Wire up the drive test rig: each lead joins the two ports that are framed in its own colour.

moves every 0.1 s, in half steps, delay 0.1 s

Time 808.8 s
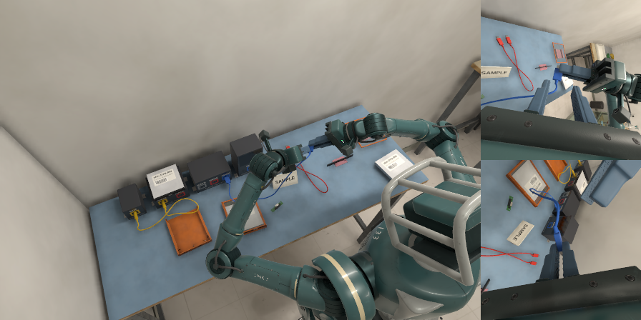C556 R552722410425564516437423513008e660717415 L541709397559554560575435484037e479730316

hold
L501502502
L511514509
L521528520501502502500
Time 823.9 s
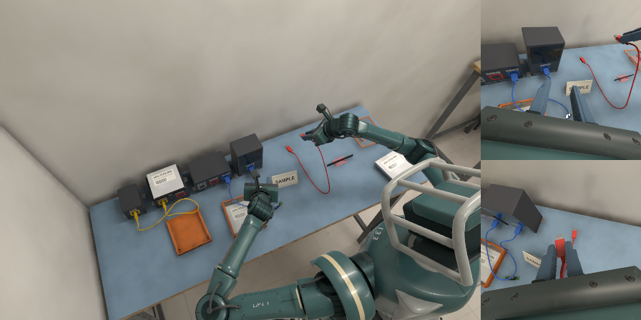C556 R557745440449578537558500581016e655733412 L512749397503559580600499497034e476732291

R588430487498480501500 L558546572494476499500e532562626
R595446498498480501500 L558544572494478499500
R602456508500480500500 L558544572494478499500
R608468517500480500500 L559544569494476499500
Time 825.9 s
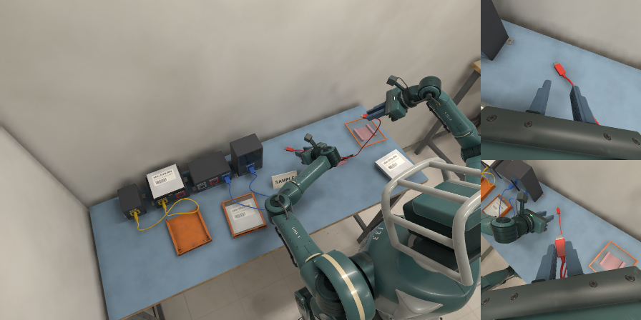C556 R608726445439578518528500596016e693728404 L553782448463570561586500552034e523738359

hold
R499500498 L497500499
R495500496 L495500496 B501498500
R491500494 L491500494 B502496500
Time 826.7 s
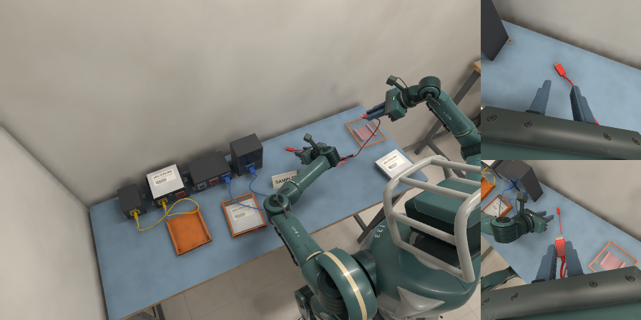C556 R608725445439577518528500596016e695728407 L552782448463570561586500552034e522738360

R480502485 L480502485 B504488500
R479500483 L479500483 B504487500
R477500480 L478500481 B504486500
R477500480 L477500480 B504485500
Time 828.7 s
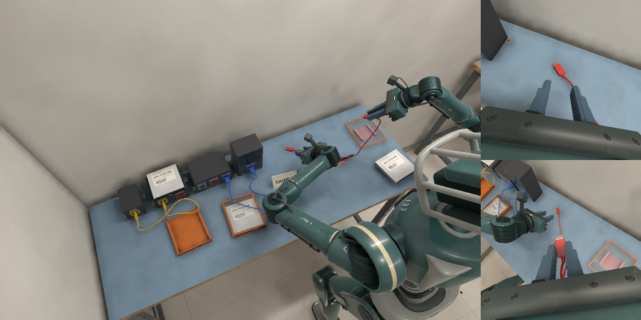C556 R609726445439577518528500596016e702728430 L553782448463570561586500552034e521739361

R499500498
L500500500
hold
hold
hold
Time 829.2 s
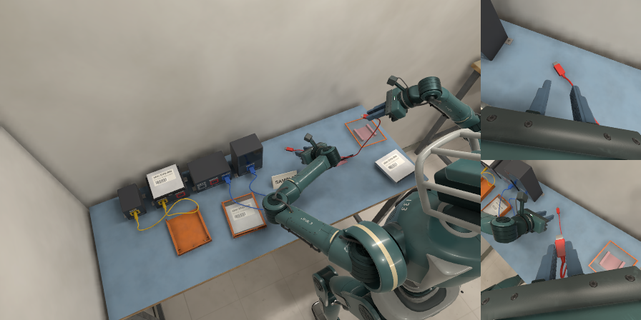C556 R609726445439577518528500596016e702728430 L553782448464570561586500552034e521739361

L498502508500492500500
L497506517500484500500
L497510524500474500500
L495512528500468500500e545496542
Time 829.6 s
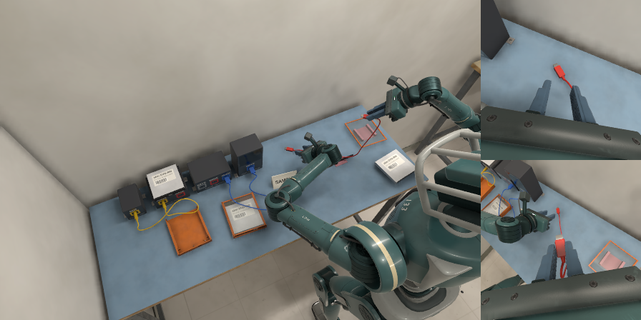C556 R609726445439577518529500596016e702728430 L552783451457570557580500560034e525740365

L494514531500464500500e550482549
L492512532500462500500e555478550
L493512529500464500500e557482546
L491512523498464501500e558484540
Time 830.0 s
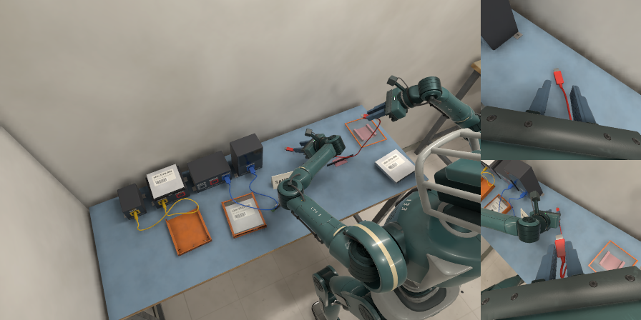C556 R609726445439577518529500596016e702728430 L551786457444571544561500579034e536736375

L487520521498464501500e561486536
L485524517500464500500e560488532
L482524510500468500500e552492523
L483520504500474500500e541498514
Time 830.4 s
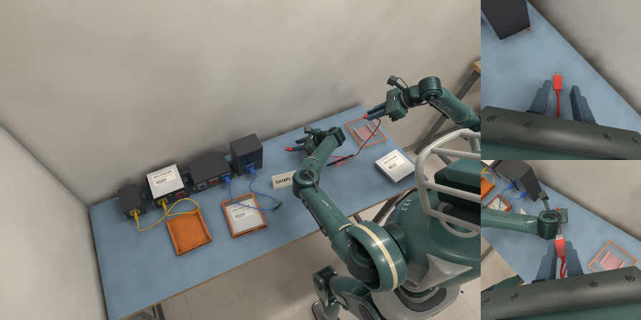C556 R609726445439577518528500596016e702728430 L548790461435571528540500592034e548734382

L482520502500484500500
L485524503500490500500
L485526503500492500500
L485524503500492500500
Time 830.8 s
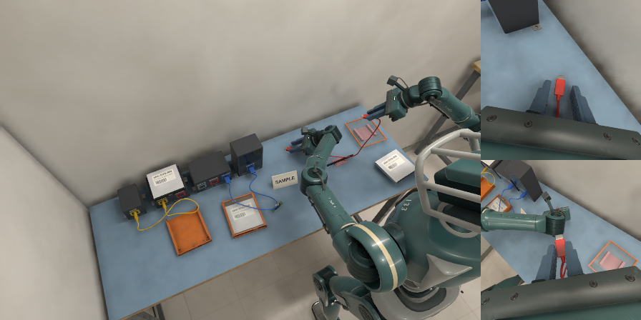C556 R609726445439577518528500596016e702728430 L544795461432571521530500595034e554736383

L491516501
hold
hold
L500504500500500500466
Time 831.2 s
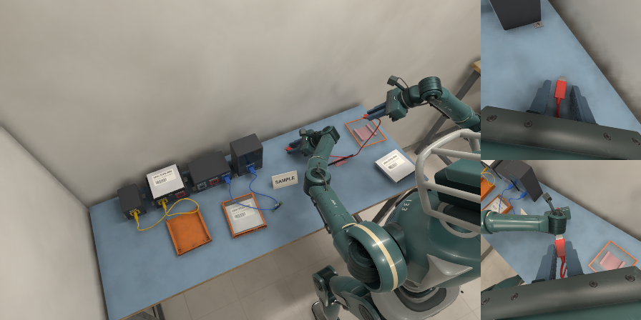C556 R609726445439577518528500596016e702728430 L543797461432570520528500596034e556737383

hold
hold
hold
hold
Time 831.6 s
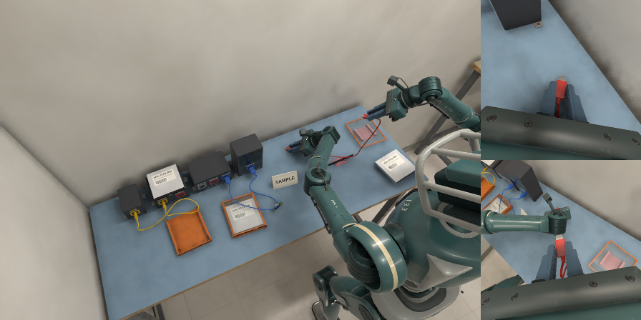C556 R609726445439577518528500596016e702728430 L543797461432570520528500596016e556737383

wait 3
L498478501
L497450499499504498500
L498416497499512498500
L502402492500522500500
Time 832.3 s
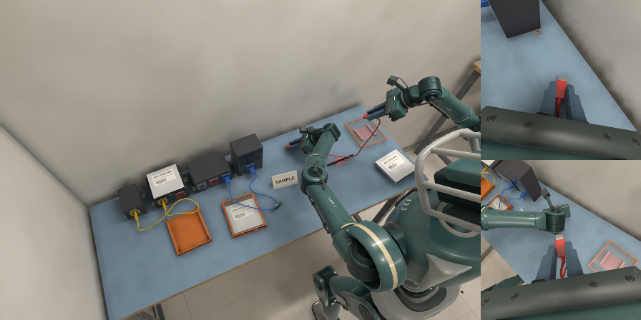C556 R609726445439577518528500596016e702728430 L543787461433571522532500595016e549732383

L504392488500530500500
L504392481500534500500
L504394471500536500500
L504402459500534500500
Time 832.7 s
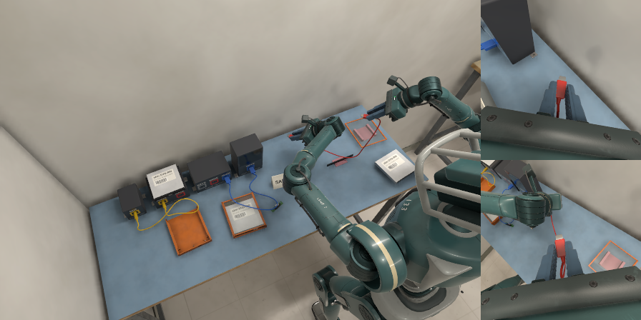C556 R609726445439577518528500596016e702728430 L544765457440571538553500585016e533720377

L507410449499536498500
L508422444497536499500
L509426434498538501500
L508430427500538500500
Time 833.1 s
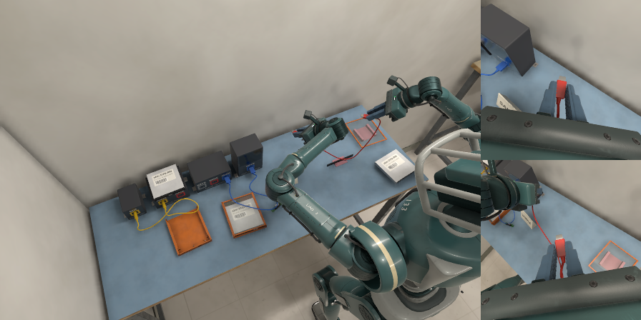C556 R609726445439577518528500596016e702728430 L546748445452571552573500568016e519712365

L510428418499538498500
L511430416499538498500
L509432417499536498500
L510436421500534500500
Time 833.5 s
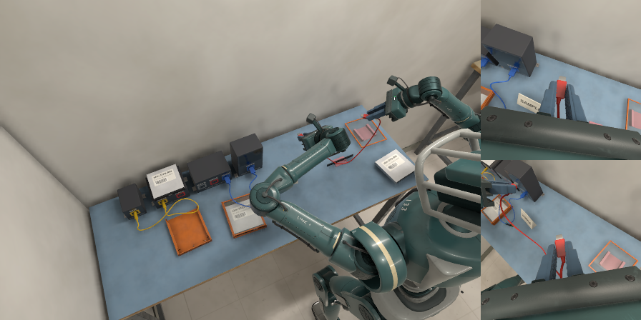C556 R609726445439577518528500596016e702728430 L548733428468571563589499546016e507706349

L508448437498528501500e471476435
L508462454498520501500
L503482476499510498500
L502494492499504498500
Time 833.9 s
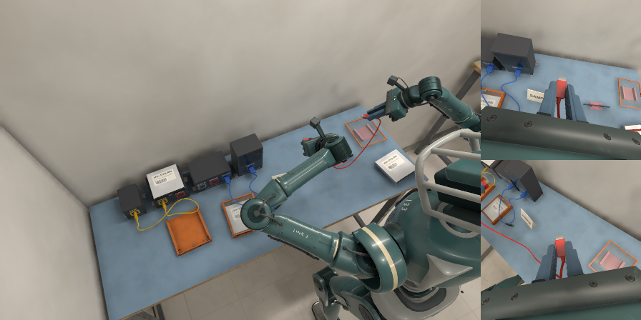C556 R609726445439577518528500596016e702728430 L550725418477571567595500532016e503703339

hold
hold
hold
hold
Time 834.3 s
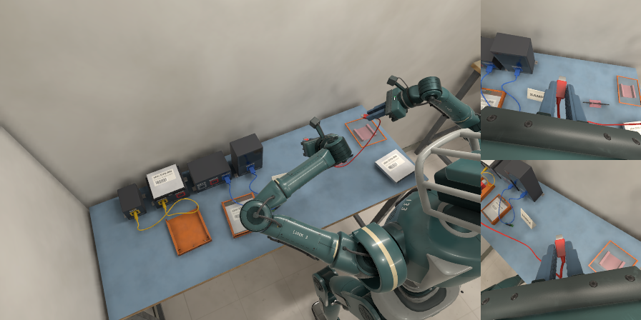C556 R609726445439577518528500596016e702728430 L550725418478571566595500532016e503703339

hold
B500502500
B499504500
B499507500
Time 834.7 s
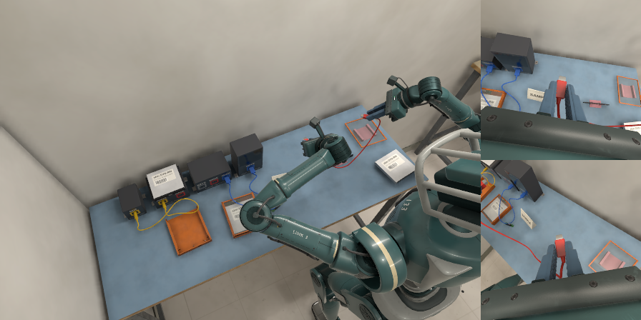C556 R608726445439577518528500596016e701728430 L549725418478571566595500532016e502703338

B498511500
B498514500
B497517500
L500500500 B497520500
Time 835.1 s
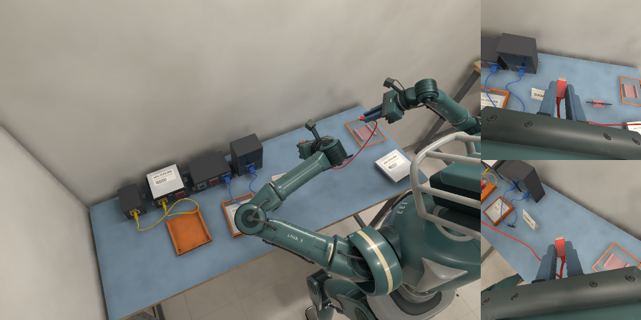C556 R604726442439577518528500596016e697728427 L544725415478571566595500532016e498703335

B496523500
B496525500
B495527500
B495529500
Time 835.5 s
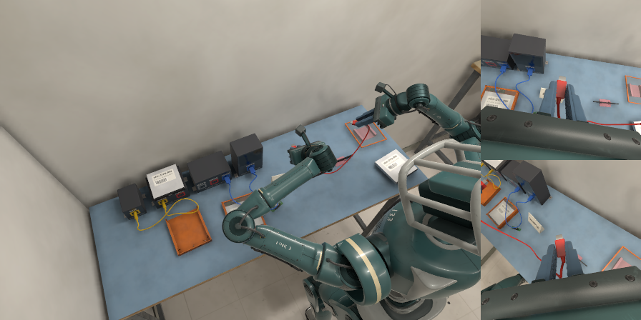C556 R595726436439577518528500596016e688728421 L536725409478571566595500532016e489703330

B495532501
B495534501
B494536500
B494537500
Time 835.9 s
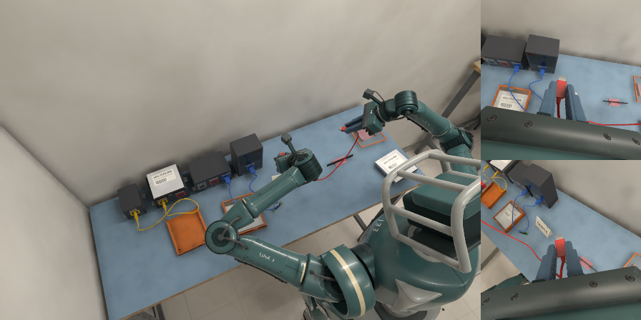C556 R583726428439577518528500596016e676728414 L524725401478571566595500532016e477703322

B493538500
B493540500
B493541500
B494541500
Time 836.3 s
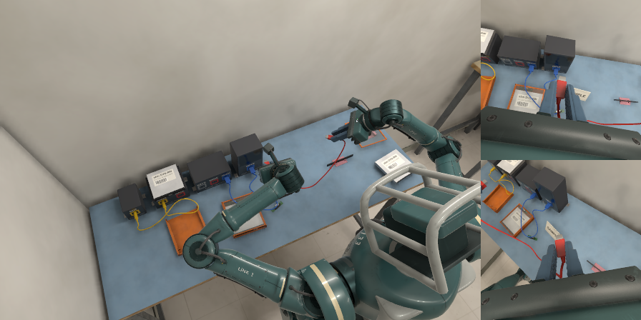C556 R569726419439577518528500596016e662728404 L510725392478571566595500532016e463703313

B494541501
B493541501
B493542500
B493541500
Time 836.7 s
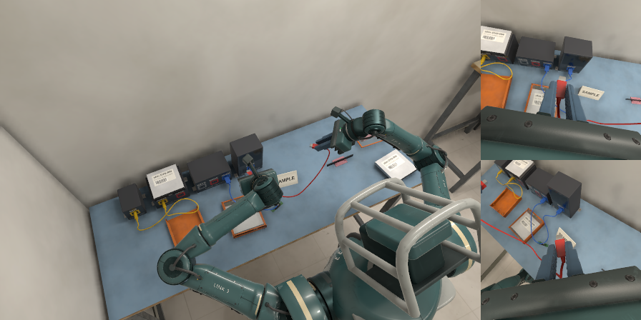C556 R554726410439577518528500596016e647728395 L495725383477571566595500532016e449703303

B493540500
B493539500
B494539500
B494537500
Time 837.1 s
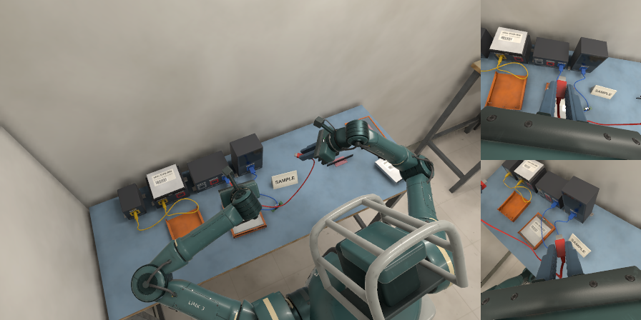C556 R540726400439577518528500596016e633728386 L481725373477571566595500532016e434703294

B494535501
B494533500
B495532500
B495530500
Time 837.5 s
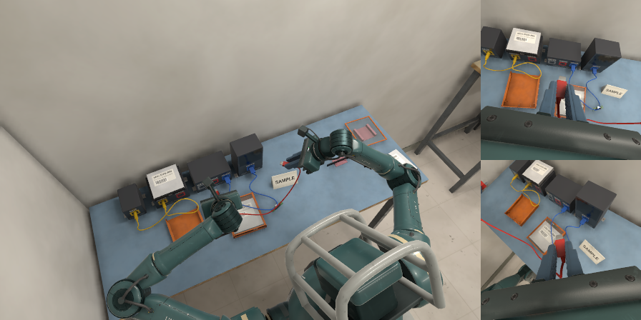C556 R528726393439577518528500596016e621728378 L469725365477571566595500532016e422703286

B496527501
B496524500
B497522500
B497520500
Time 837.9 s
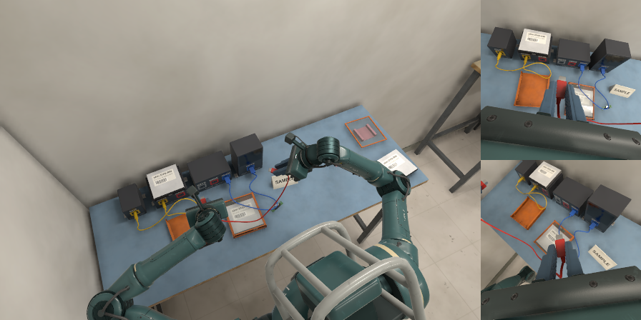C556 R519726387439577518528500596016e612728372 L460725360477571566595500532016e413703280

B497517500
B497513500
B498510500
B499507500
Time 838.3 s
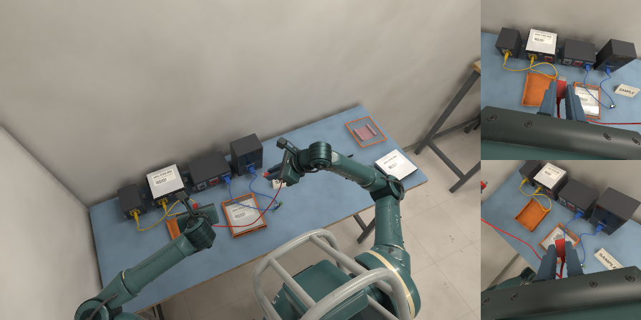C556 R514726383439577518528500596016e607728369 L455725356477571566595500532016e408703277

B500504500
hold
hold
hold
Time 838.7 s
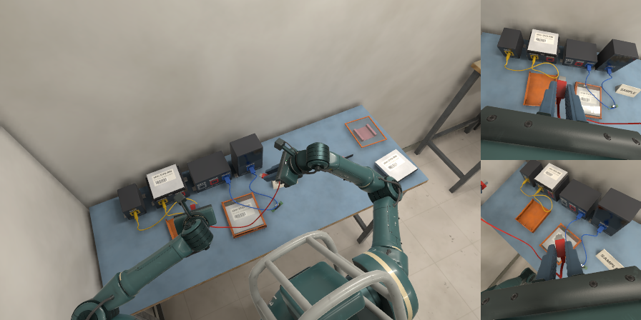C556 R513726383439577518528500596016e606728369 L454725356477571566595500532016e408703276

hold
hold
hold
R481514508500508500500 L479496502500496500500
R458528516500516500500 L455494504500490500500
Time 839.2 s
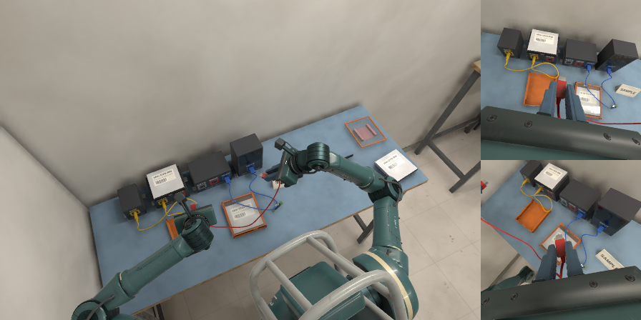C556 R512726384440577519530500595016e605728369 L453725356477571566594500533016e407703276

R432544524500526500500 L426492509500484500500
R421554529500532500500 L409490511500482500500
R415560531500536500500 L400486512501480502500
R410562532500538500500 L399486511501480502500
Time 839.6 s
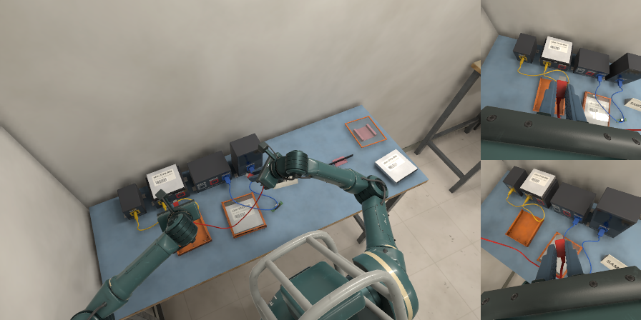C556 R496737389445578531549500587016e592731371 L435723358469571563589500545016e405704269

R413560532500538500500 L403486510501480502500
R415562531500538500500 L407488509501480502500
R424562530500538500500 L425490507501484502500e497496485
R430564528503538501500 L447492504500488500500
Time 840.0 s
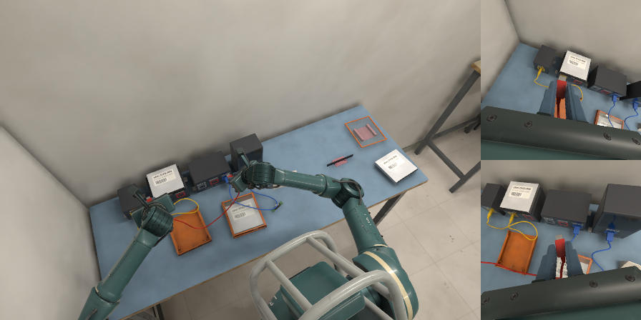C556 R479750396456578544571500571016e573734370 L417720360460571558583500556016e404705265

R437572525503534501500 L475494502
R444584524500532500500
R459594521500532500500 L500500500
R472598519500532500500e455514477
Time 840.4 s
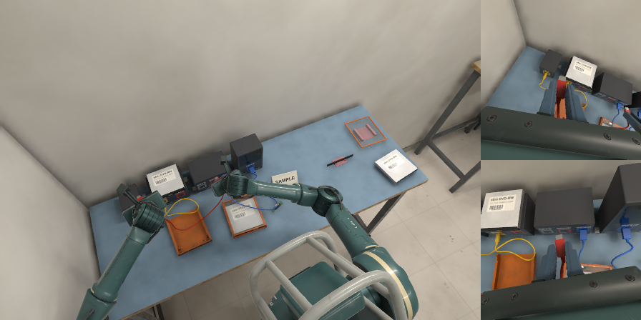C556 R467767400468578554585500552016e559739364 L413720360459571557581500558016e404704265

R484590516501524502500e471498489
R492576513501514502500e481498493
R497564509500508500500e488504493
R497554507e489502495
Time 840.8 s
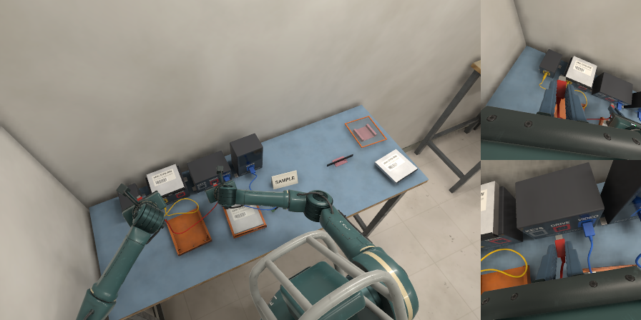C556 R465783403474578558591500541016e554739362 L413720360459571557581500558016e404704265

R498532504500502500500e493498497
hold
hold
hold
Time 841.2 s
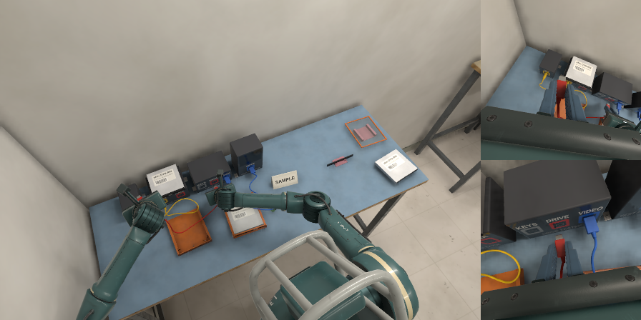C556 R465787403475578558592500540016e553739362 L413720360459571557581500558016e404704265

R500502510
R497506521
R497506524
R496504519
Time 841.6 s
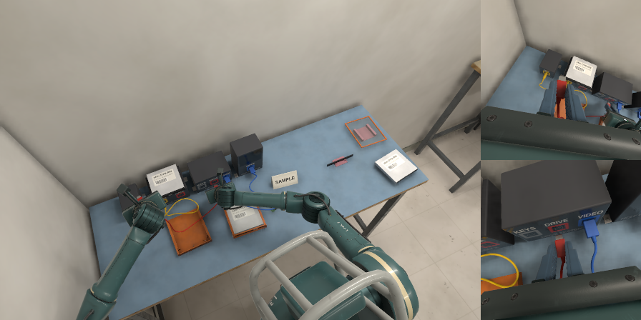C556 R464788407475578558592500540016e552739361 L413720360459571557581500558016e404704265

R496502515
R496500512
R495500511
R497500509
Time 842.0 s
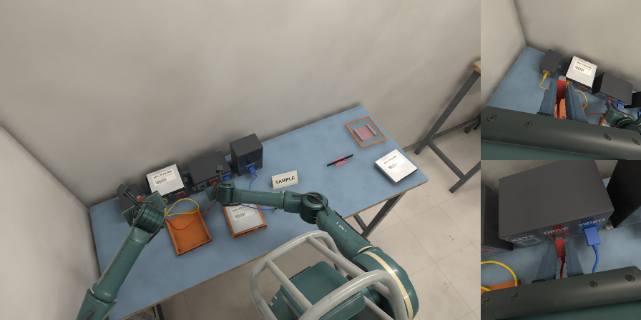C556 R464789409475578558592500540016e550738361 L413720360459571557581500558016e404704265

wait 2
R499500506
hold
R497500507
R496500512
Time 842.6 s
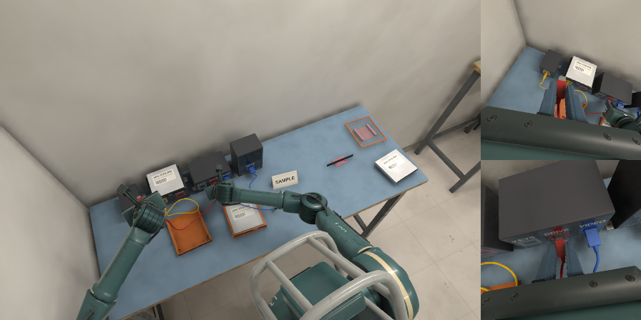C556 R463789410475578557592500540016e550738360 L413720360459571557581500558016e404704265

R493500519
R491500523
R491500526
R491500526
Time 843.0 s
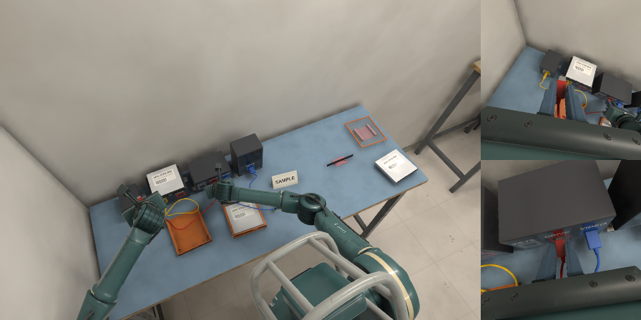C556 R463789411476579557592499540016e548738359 L414719359459571557581500558016e404704265

R491500523
hold
hold
R494500516 L496504505500500500500
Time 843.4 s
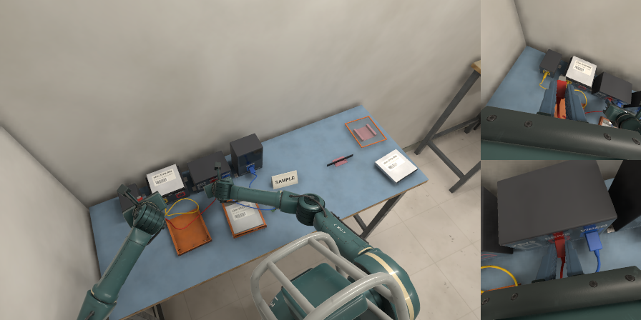C556 R463789411476579556592499540016e547737359 L414719359459571557581500558016e404704265

R498500511
R499500506
R502500499
hold
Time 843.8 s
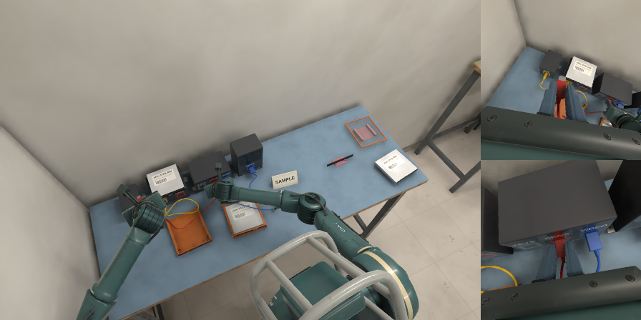C556 R463789411475578557591500540016e549738360 L413720360459571557581500558016e404704265

hold
hold
R501498497
hold
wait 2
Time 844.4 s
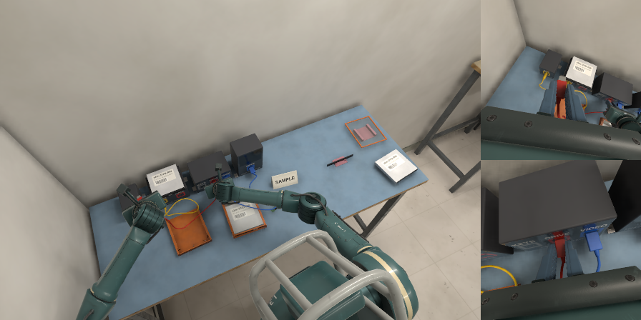C556 R463789411475578558591500541016e549738360 L413720360459571557581500558016e404704265

R500498500
hold
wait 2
R502498499500500500515
hold
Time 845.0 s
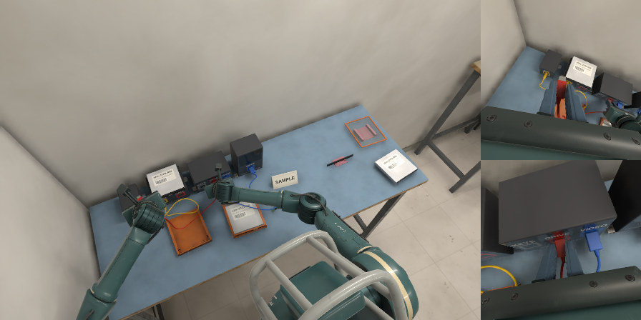C556 R463789411475578558591500540018e549738360 L413720360459571557581500558016e404704265

hold
R500502500
R503494493 L503508505
R509476477 L510526515500502500500
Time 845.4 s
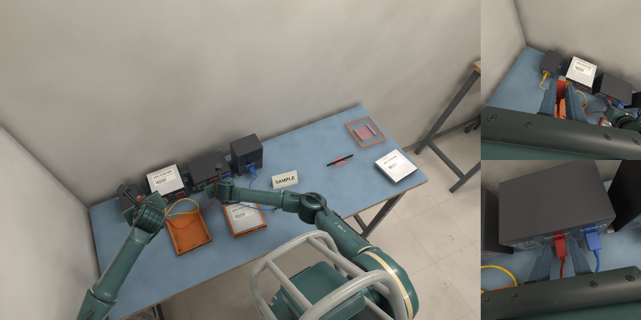C556 R463788410475578558591500540031e550738360 L413720360459571557581500558016e404704265

R516450463501498502500 L521550527500506500500
R521428449502492503500 L530572540500508500500
R527414443505488504500 L535586549502510499500
R535408445506484506500 L537592552502510499500
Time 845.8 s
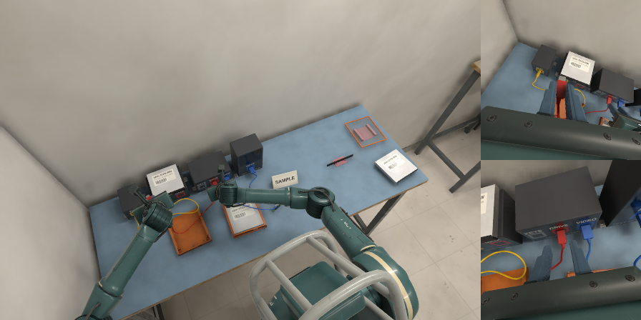C556 R467775401470576558589501545031e559735366 L419733368462571559584500554016e405709271

R551414454508482504500 L537594552500510500500
R572428471508482504500 L537594552500510500500e516530545
R589442486506482506500 L537594552500512500500
R600452495506482506500 L534592550502512499500
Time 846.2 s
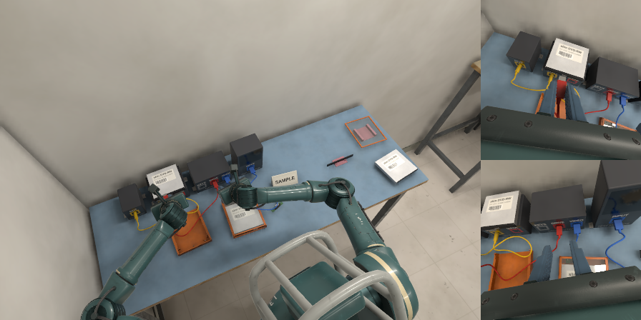C556 R481760394460571557583502556031e577731371 L426753379466571562588500548016e408716280

R604460500506482506500 L531594546502510499500
R606466503509482506500 L524596542500508500500
R606468503509482506500e634480477 L515592533500508500500
R610472503506482506500 L507584522
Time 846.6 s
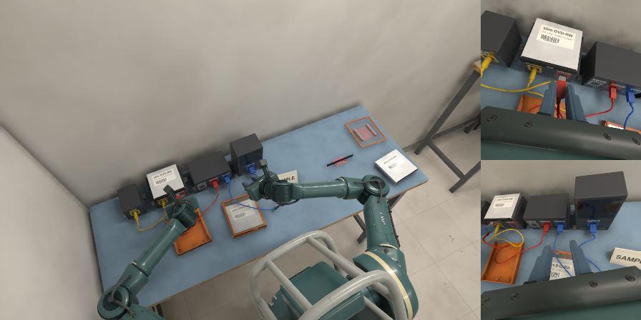C556 R503752394450566556575502566031e604728369 L431773388471571564591500542016e413726287

R608476502506484506500 L502572513
R609482501506484506500 L498562508500502500500
R609482501508482504500 L497546507
R608484502508482504500 L499522503
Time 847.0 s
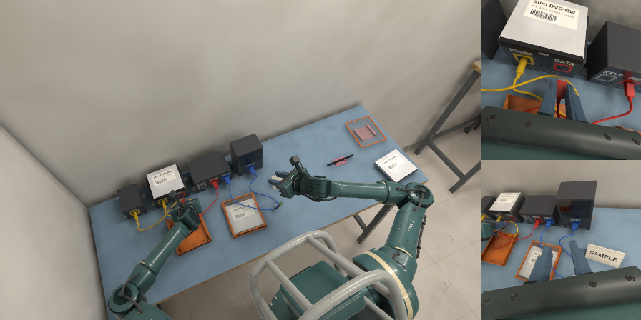C556 R525747394440561552566501575031e632724356 L431786390472571565591500540016e415732289

R598488502506486506500 L500506500
R579490502505490504500
R552494501504492502500
R526498502
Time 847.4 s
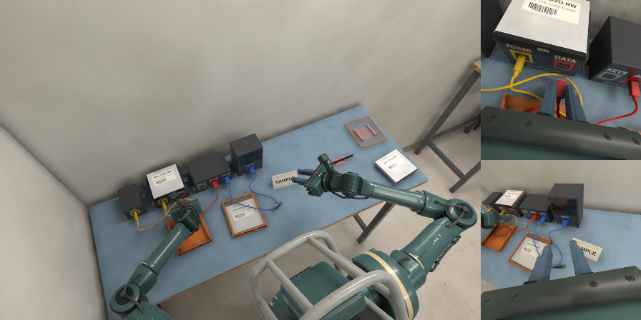C556 R542745395434557549560500580031e648717340 L431787390472571565591500540016e415732289

hold
hold
hold
hold
L498490501
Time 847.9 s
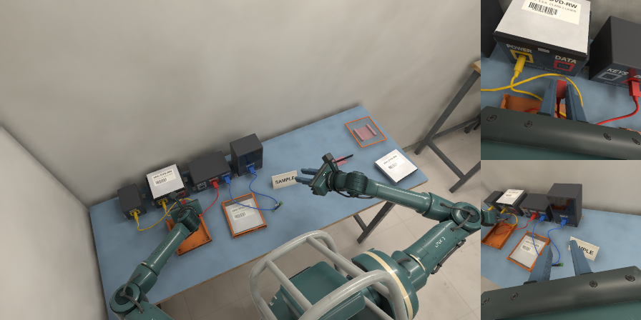C556 R543745395434557549559500580031e649717339 L431787390472571565591500540016e415732289

L495484503499500503500e498484504
L492486510
L492494517
L492502517
